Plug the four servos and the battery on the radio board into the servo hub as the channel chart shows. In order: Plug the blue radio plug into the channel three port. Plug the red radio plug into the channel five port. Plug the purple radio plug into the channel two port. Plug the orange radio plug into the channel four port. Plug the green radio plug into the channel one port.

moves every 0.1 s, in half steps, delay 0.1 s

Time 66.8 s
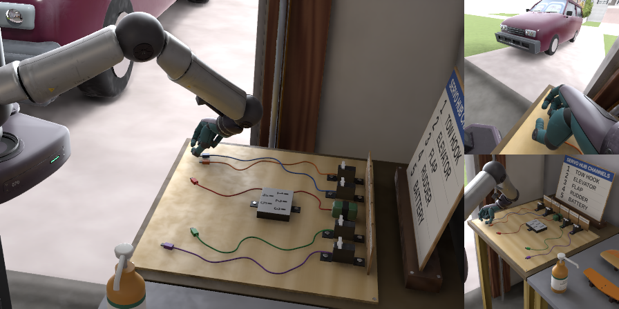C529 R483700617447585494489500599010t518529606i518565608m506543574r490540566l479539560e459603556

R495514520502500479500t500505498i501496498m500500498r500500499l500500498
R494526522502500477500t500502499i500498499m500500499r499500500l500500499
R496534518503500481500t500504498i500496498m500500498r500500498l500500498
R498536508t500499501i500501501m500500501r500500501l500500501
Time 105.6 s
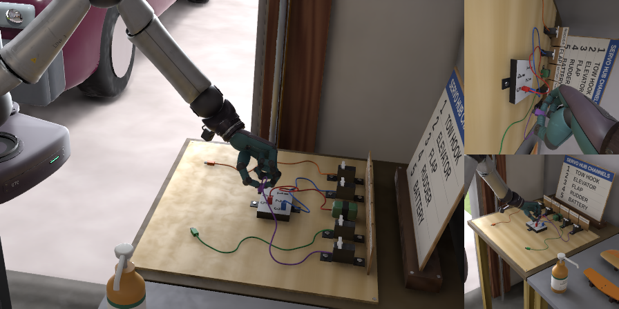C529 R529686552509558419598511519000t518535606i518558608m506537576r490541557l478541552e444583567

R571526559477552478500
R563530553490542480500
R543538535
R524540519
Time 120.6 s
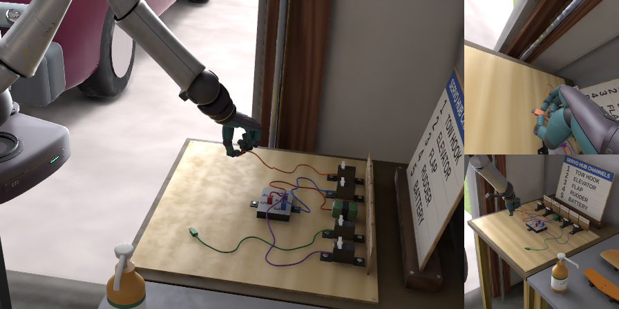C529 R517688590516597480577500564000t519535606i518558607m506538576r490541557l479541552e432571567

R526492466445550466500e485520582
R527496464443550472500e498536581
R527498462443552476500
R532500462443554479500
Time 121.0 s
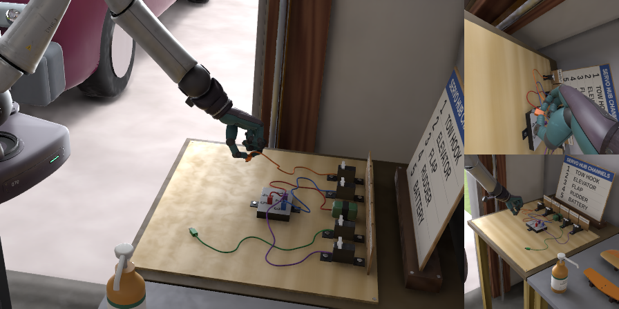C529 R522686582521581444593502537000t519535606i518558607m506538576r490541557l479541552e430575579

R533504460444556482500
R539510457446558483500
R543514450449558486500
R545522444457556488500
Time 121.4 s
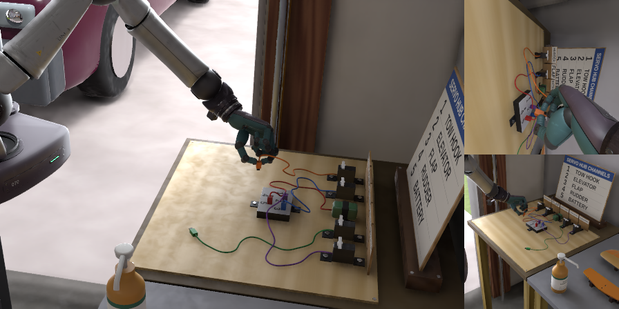C529 R527687575508563422599500510000t519535606i518558607m506538576r490541557l479541552e437588588

R542530445466550492500
R532540458478536496500
R518542473e534578512
R506532487
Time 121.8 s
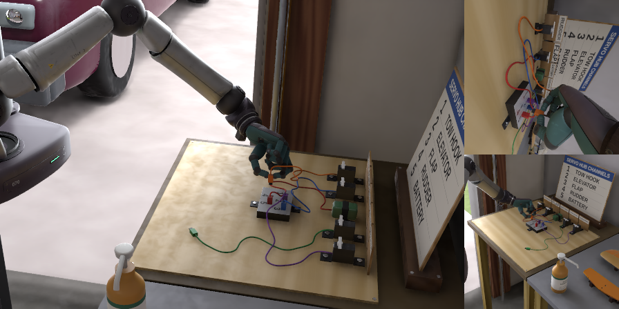C529 R533692567491550414599498488000t519535606i518558607m506538576r490541557l479541552e446605591

R500518496
hold
hold
hold
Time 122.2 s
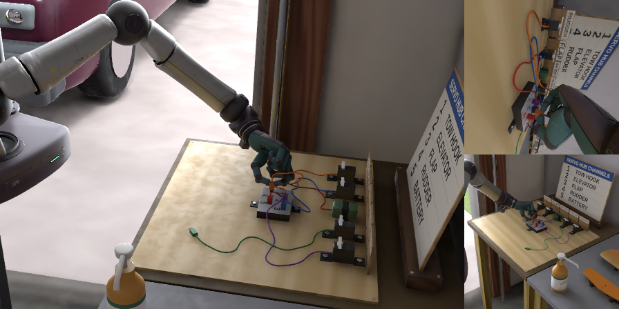C529 R533694567490549414599497487000t519535606i518558607m506538576r490541557l479541552e447607592

hold
R497504501501496503500
R497510501502492505500
R497512501
R498512499
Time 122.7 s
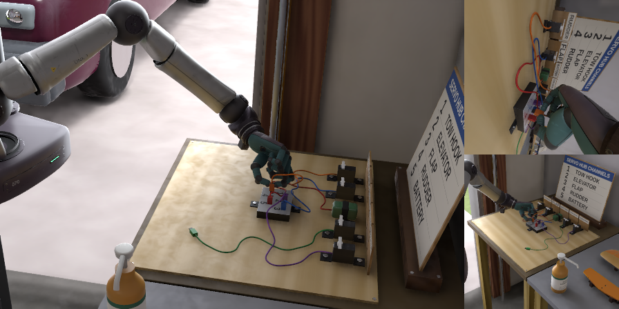C529 R533696567492550414599499490000t519535606i518558607m506538576r490541557l479541552e447607592

R496510498
R496510498
R498508499
hold
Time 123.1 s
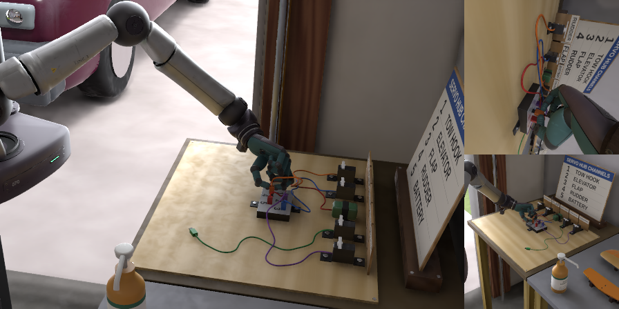C529 R533697567492550414600500491000t519535605i518558607m506538576r490541557l479541552e448608592

R498506499
hold
R496504500
hold
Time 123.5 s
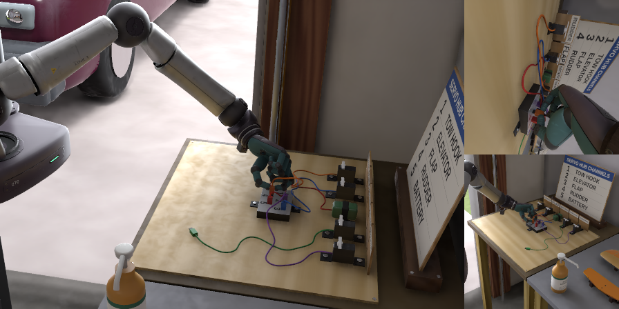C529 R533697567492550414600499491000t518535605i518558607m506538576r490541557l479541552e448609592

hold
Rm500501507
Rm500503510
Rm500504510
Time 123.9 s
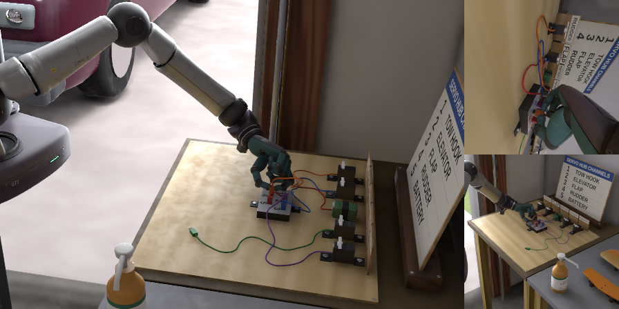C529 R533697567492550414600499491000t518535605i518558607m506538581r490541557l479541552e448609592

Rm500505510
Rm499505509
Rm499503508
Rm500502506
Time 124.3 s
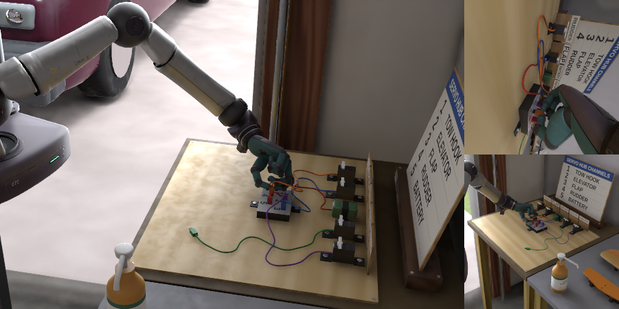C529 R533697567492550414600499491000t518535605i518558607m505543592r490541557l479541552e448609592

Rm500501505
hold
hold
hold
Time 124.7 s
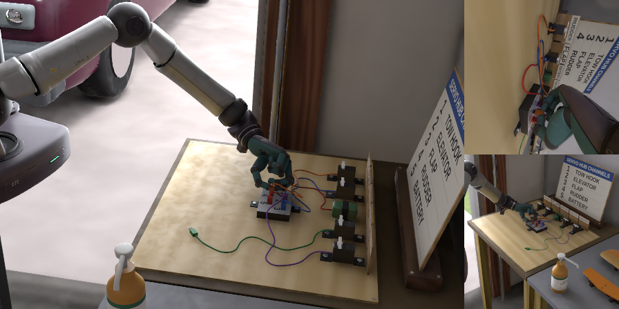C529 R533697567492550414600499491000t518535605i518558607m505543596r490541557l479541552e448609592

Rm500494501
hold
Rm500496501
Rm500499503
Rm500499504
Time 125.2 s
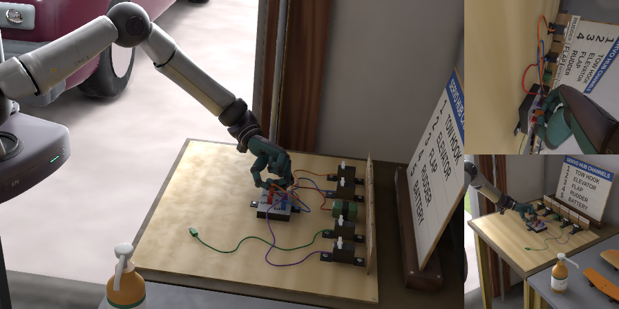C529 R533697567492550414600499491000t518535606i518558607m506538598r490541557l479541552e448608592

Rm500500504
hold
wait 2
R496508500
R496512500
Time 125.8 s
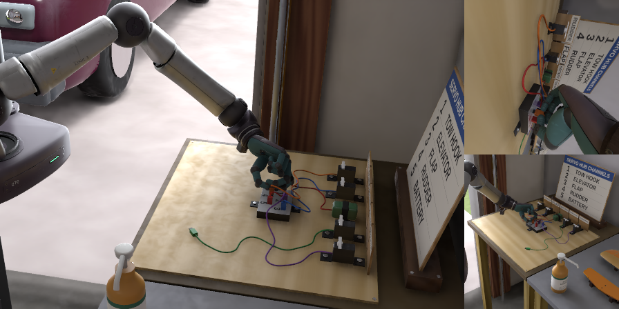C529 R533698567492550414600499491000t518535606i518558607m506538600r490541557l479541552e448609592

R496516500
R496518498
R496520498
R496522498
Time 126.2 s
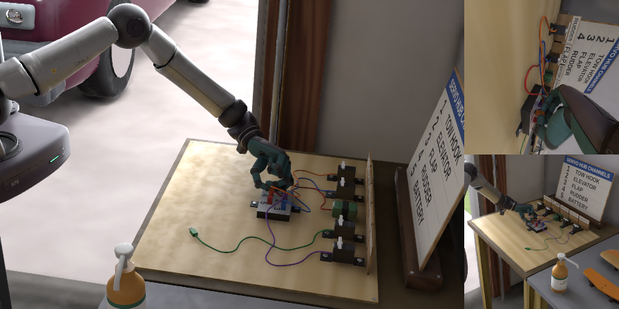C529 R533699567492550414600499491000t518535606i518558607m506538600r490541557l479541552e448610592

R496518498m499501505
hold
Rm499501505
Rm500503506
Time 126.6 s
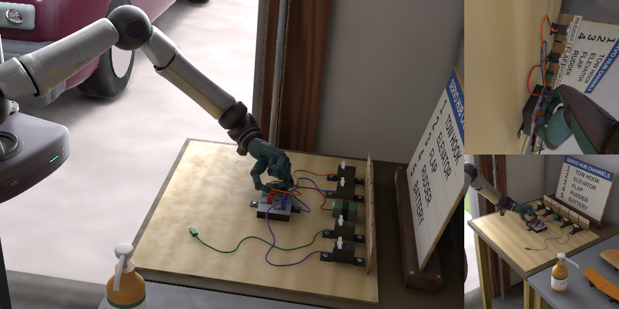C529 R533699567493550414600499491000t518535606i519558607m505537603r490541557l479541552e448610592

Rm500504506
Rm500505507
hold
Rt500504498i501494496m501501492r500499509l501498508
R496508498t499492501i498509501m501511465
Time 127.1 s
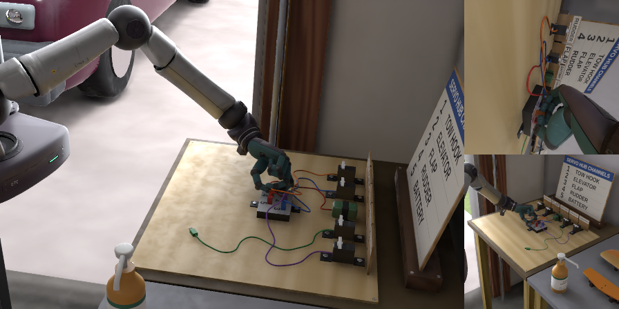C529 R533700567493550414600499491000t517535606i519558607m505538598r490540562l479539556e448610592

R496498498t499491501i498511501m501511466l500499506
R496490498t500491501i498512501m501510479
Rt500498500i499503500m500501499
R497488501t500501500i500498500m500496505
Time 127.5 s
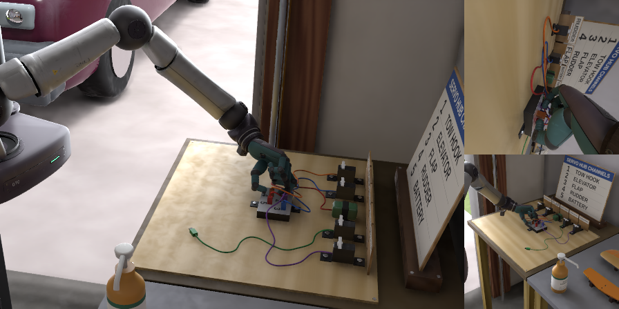C529 R533699567492550414600500491017t517526607i517569608m506548569r490540566l479539559e448610592

R498490504t500503500
R500486509
R500478513i500499500
R501466521
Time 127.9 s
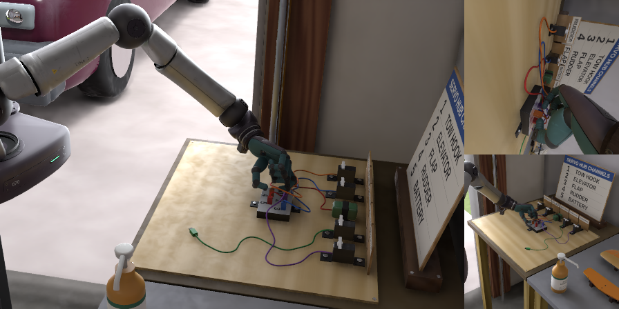C529 R534697568492550414600500491011t517529607i517566608m506544574r490540566l479539559e448609592

R499454524
R485446508506496505500e479448492
R465444481515490510500e468412475
R442450449530480512500
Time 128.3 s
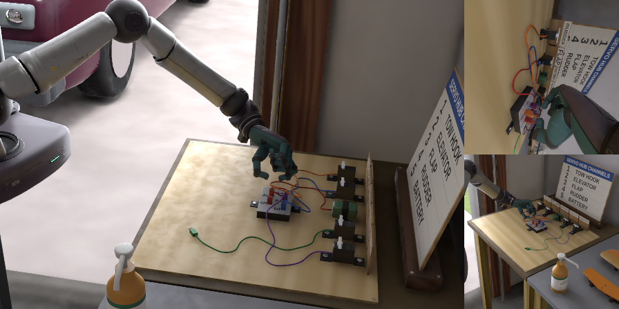C529 R533690570493552415600502492010t517529607i517566608m506544574r490540566l479539559e445602591

R425460430546470516500
R419470425557464515500
R422480428567462513500
R427488435570462512500
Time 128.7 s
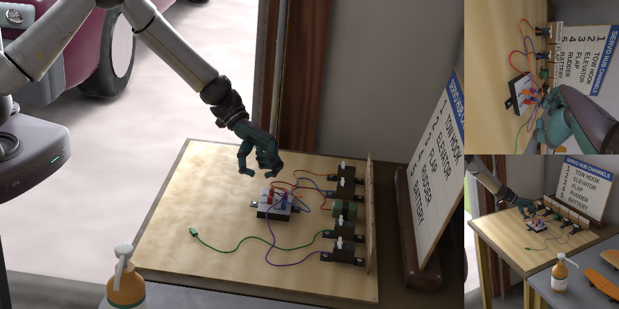C529 R522686560502572431599509511010t517529607i517566608m506544574r490540566l479539559e436579576

R432494442571464510500e447416398
R442498454560472509500e462442414
R454500466549480509500e478464427
R465502476539486508500
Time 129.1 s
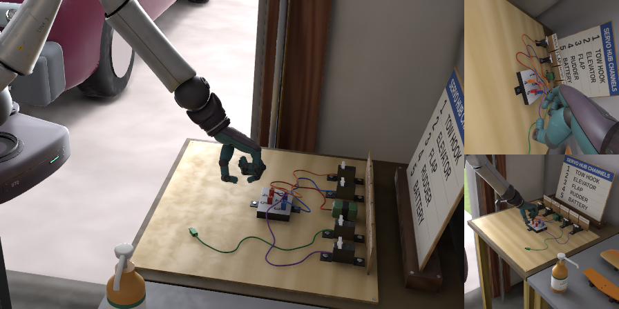C529 R513686553506592462595506531010t517529607i517566608m506544574r490540566l479539559e429567562

R472502480532488507500
R475504479529490505500
R477506478526490506500e503500343
R477504480526490506500
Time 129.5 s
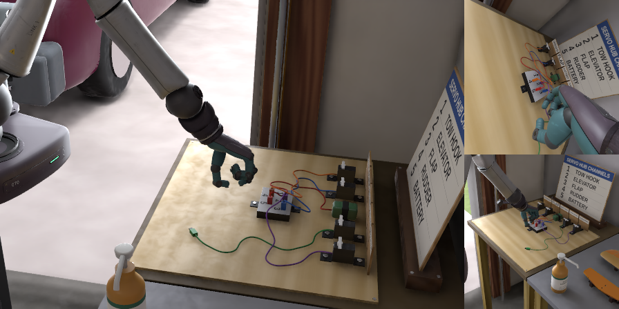C529 R510687551505597475593504537010t517529607i517566608m506544574r490540566l479539559e428565546

R479504479525492508500
R479500479526492506500
R481498480524494505500
R480498481524494505500
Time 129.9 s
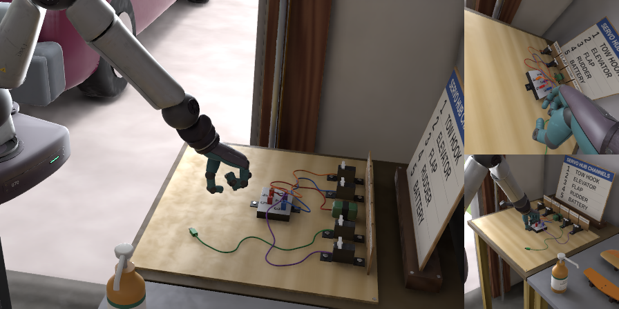C529 R506688548502599489591503542010t517529607i517566608m506544574r490540566l479539559e427570517

R480500481524494505500
R478504480525494508500
R477506478525494508500
R477508480526494511500e460616354
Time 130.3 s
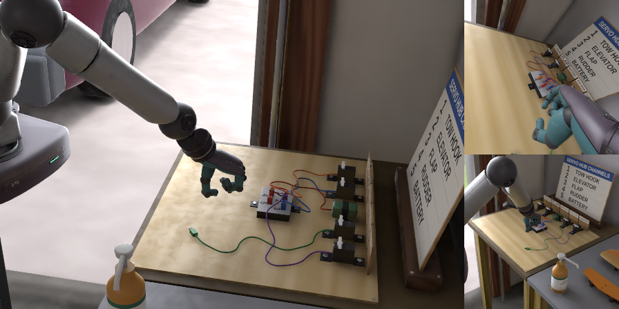C529 R503689545498600502589501545010t517529607i517566608m506544574r490540566l479539559e423581495

R477508480526494511500e453646350
R476508481526494511500e446692347
R477506480524494510500e440736359
R478506480522496509500e443768390
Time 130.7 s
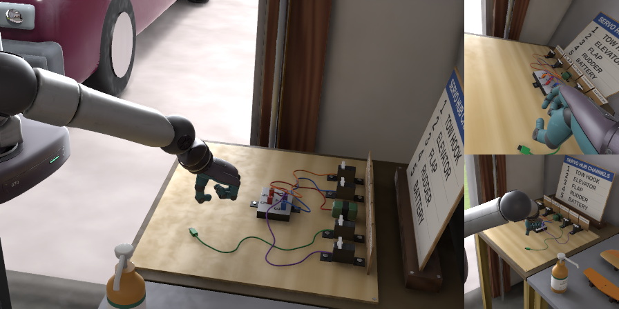C529 R499691543492599515588500548010t517529607i517566608m506544574r490540566l479539559e415607472

R482504478519498507500
R486504482513500504500
R491502487507500504500e477718498
R494502495e488688510
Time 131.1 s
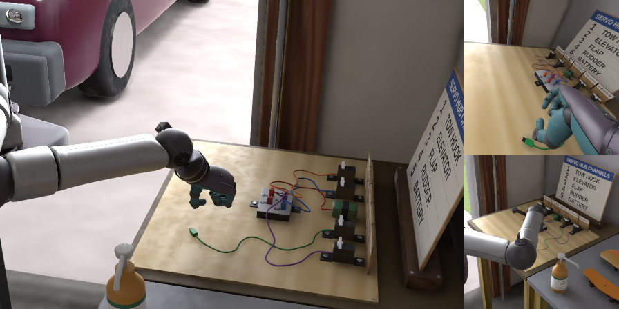C529 R497691541489597521587499549010t517529607i517566608m506544574r490540566l479539559e408638462

Re497650516
hold
R498500499500502500500
hold
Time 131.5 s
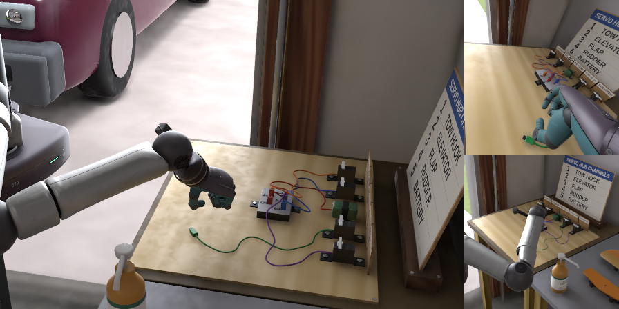C529 R497692540489597522587499548010t517529607i517566608m506544574r490540566l479539559e407657464

hold
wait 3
R498500504
hold
hold
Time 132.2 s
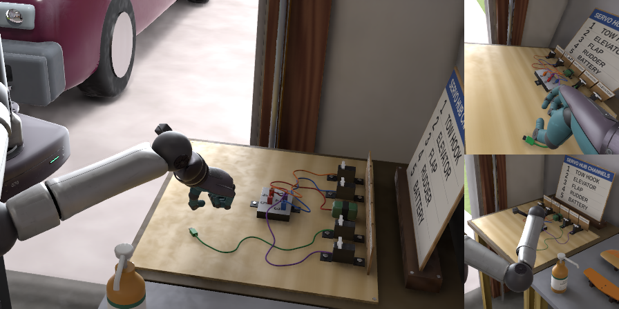C529 R497692541489597522588499548010t517529607i517566608m506544574r490540566l479539559e407657464

hold
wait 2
R504500502500502500500e504492500
R509504504499506497500e509480500
R519506507496510494500e513462497
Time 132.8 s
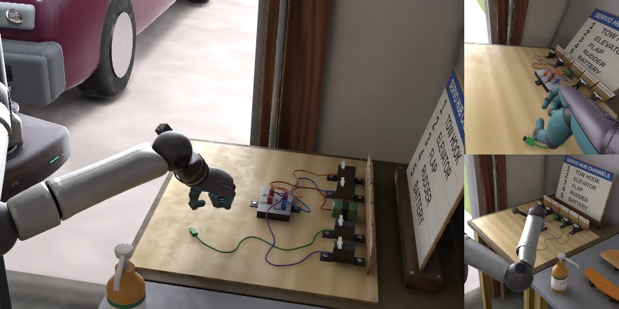C529 R498692541489597522588499547010t517529607i517566608m506544574r490540566l479539559e408656464

R526510511495514491500e517448497
R534512512495516488500e521430497
R539512512495516484500e523412498
R540512513496516480500e528402502
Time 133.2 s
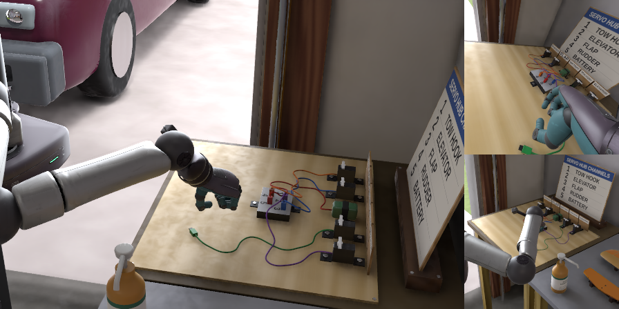C529 R503694542496598520591495540010t517529607i517566608m506544574r490540566l479539559e411646464

R538510514498516477500e525388508
R533506514502512477500e529374519
R525502512505506476500e527366527
R513498509509500478500e524360536
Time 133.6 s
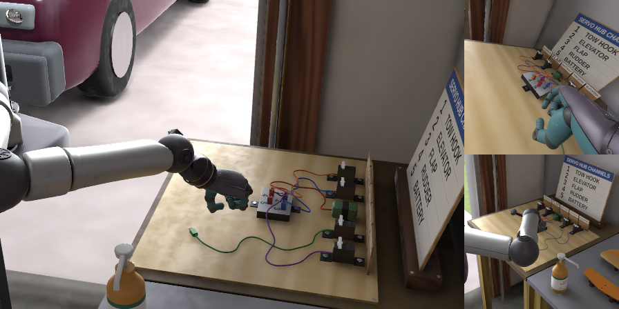C529 R510696544509598520593484534010t517529607i517566608m506544574r490540566l479539559e415628466

R498492508513494482500e518358545
R482488505515490487500e514356554
R465484498518484495500e509360563
R448480492518482504500e503362571
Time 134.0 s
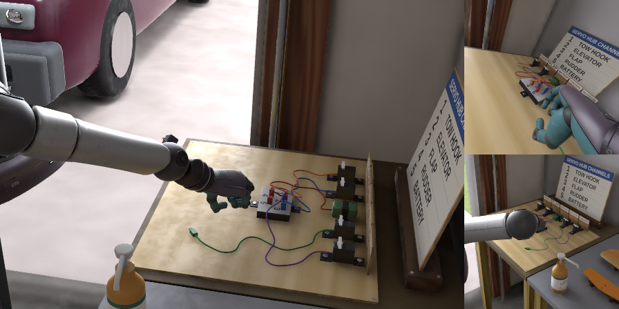C529 R508694545516595528589474537010t517529607i517566608m506544574r490540566l479539559e418606473

R435476486518480513500e498370577
R426472479517482520500
R418468476515482525500
R416466472513484529500
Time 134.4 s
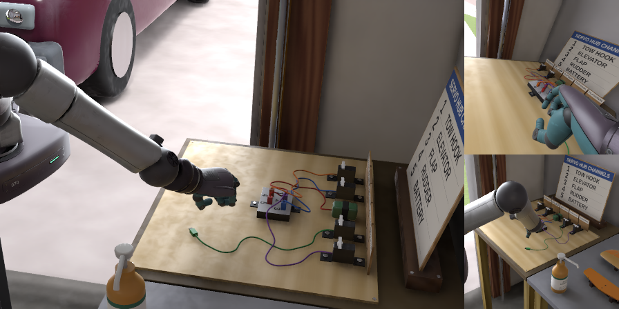C529 R498691543506593537588477543010t517529607i517566608m506544574r490540566l479539559e416587485

R418464471510486529500
R426464470508490529500
R435468473507494526500
R448472479505496522500
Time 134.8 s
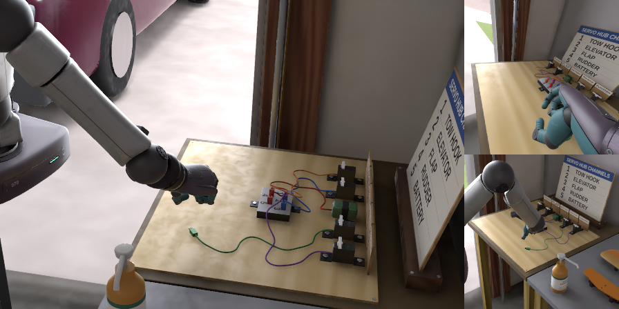C529 R486685539490590541587488547010t517529607i517566608m506544574r490540566l479539559e413575495

R461480485503498517500
R476486490
hold
hold
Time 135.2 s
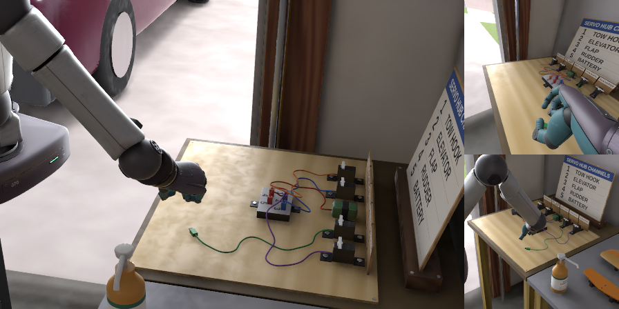C529 R481683537483589542588494548010t517529607i517566608m506544574r490540566l479539559e412571498

hold
hold
R504518497501498503500
R512536493502498505500e536530486
R520558487505500509500e553548477
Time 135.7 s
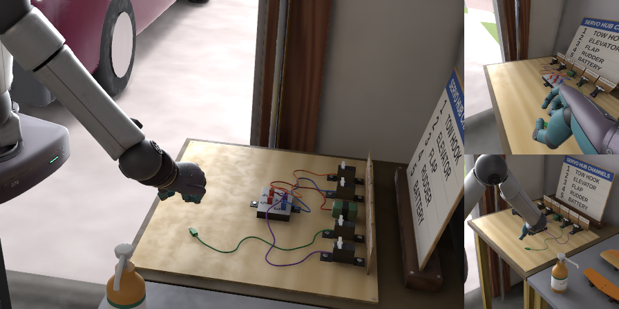C529 R481685537482588543587495548010t517529607i517566608m506544574r490540566l479539559e414573497

R526570484505500509500
R524572483505500509500
R523568485505500509500
R519558489505500509500
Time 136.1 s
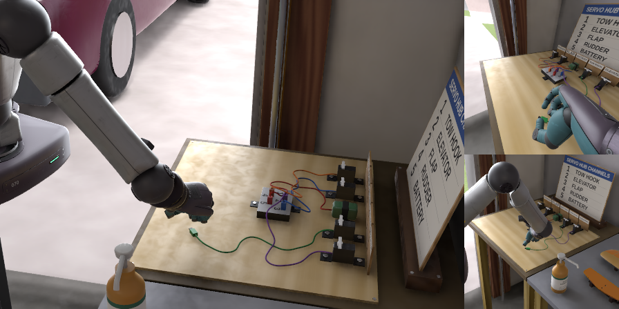C529 R486696534476586546588498548010t517529607i517566608m506544574r490540566l479539559e422582493

R513546491
R507530495
hold
hold
